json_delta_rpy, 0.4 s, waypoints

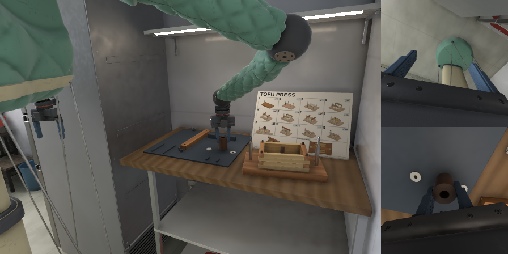R 680 -471 863, 0 0 -100, 29 -96 0, 40. L 367 228 965, 0 0 -100, 0 -100 0, 110. Base. Camera -424 -631 1265, 92 27 -28, 26 -96 -5

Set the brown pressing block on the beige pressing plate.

{"right": {"position": {"x": -41.3, "y": -73.9, "z": 46.8}, "rotation": {"roll": 0.0, "pitch": -0.2, "yaw": -1.1}, "grip": 0.00}, "left": {"position": {"x": -1.1, "y": -0.3, "z": 0.5}}, "base": {"forward": 0.0, "left": 0.1, "turn_left": 0.0}}
